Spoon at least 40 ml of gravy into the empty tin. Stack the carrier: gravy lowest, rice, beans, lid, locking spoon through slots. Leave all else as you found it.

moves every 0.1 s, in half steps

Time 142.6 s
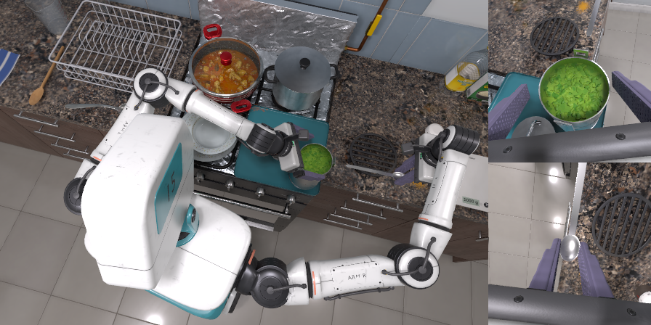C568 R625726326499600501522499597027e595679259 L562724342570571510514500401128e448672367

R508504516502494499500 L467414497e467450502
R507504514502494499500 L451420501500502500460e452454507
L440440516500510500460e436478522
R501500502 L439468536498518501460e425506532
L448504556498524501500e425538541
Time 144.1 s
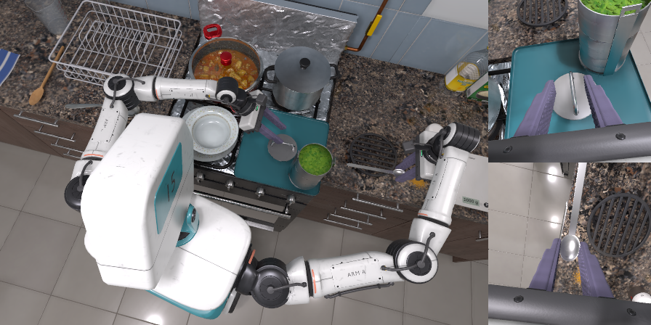C568 R627727328499600502519498598027e595679261 L540741369568571482475500403045e419695380

L500506500500500500500
L500500500
hold
L502500499
L506512498
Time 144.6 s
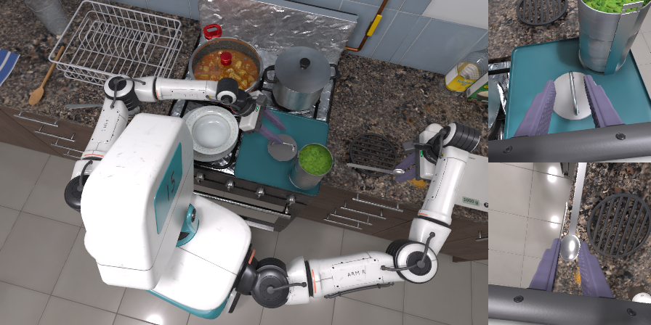C568 R626727328499600502519498598027e595679261 L540742369569571482475500403045e419696380

L511526496
L518544491500498500500
L522556490
L521550492
L516534496
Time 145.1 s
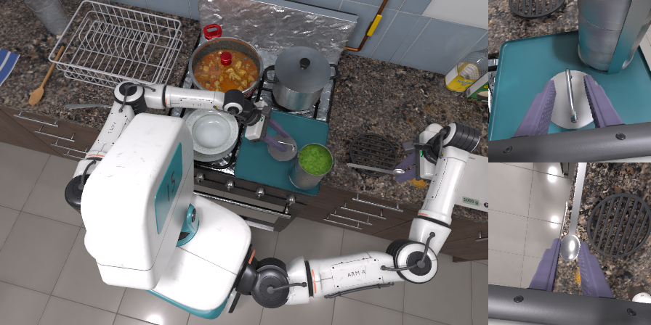C568 R627727328499600502519498598027e595679261 L545754367569571483475500403045e424701379

L506518500
hold
hold
hold
L500498500500500500460
